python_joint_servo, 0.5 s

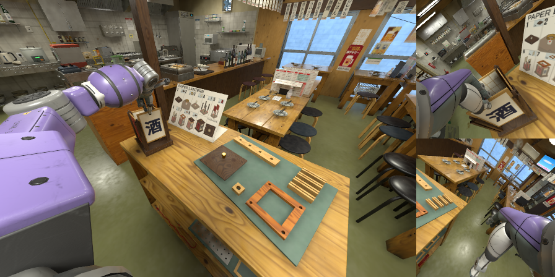R joints 85 88 -37 121 -97 82 -148, 421 -361 354, 0 0 -100, 100 0 0, 96, tips 15 -12 123, 21 106 124, 4 106 125, -13 107 122. L joints 90 82 -62 74 47 -85 73, 424 686 246, -1 6 -100, -13 -99 -6, 0, tips 15 -39 124, 24 -51 126, 6 -52 124, -10 -43 56. Torso joints 472. Base. Head 40 37. Camera 133 56 555, 61 51 -60, 65 -76 0
right.servo_j([1.475, 1.539, -0.643, 2.111, -1.689, 1.430, -2.576])
right.gripper.move(0.096)
right.move_thumb(0.015, -0.012, 0.123)
right.move_index(0.021, 0.106, 0.124)
right.move_middle(0.004, 0.106, 0.125)
right.move_ring(-0.013, 0.107, 0.122)
left.servo_j([1.567, 1.436, -1.086, 1.292, 0.815, -1.476, 1.274])
left.gripper.move(0.000)
left.move_thumb(0.015, -0.039, 0.124)
left.move_index(0.024, -0.051, 0.126)
left.move_middle(0.006, -0.052, 0.124)
left.move_ring(-0.010, -0.043, 0.056)
torso.move(0.472)
base.move(0.000, 0.000, 0.000)
head.move(0.702, 0.648)

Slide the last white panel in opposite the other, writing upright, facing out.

left.servo_j([1.482, 1.438, -1.116, 1.292, 0.829, -1.387, 1.345])
left.move_thumb(0.025, -0.089, 0.088)
left.move_index(0.016, -0.025, 0.111)
left.move_middle(0.004, -0.030, 0.110)
head.move(0.703, 0.647)
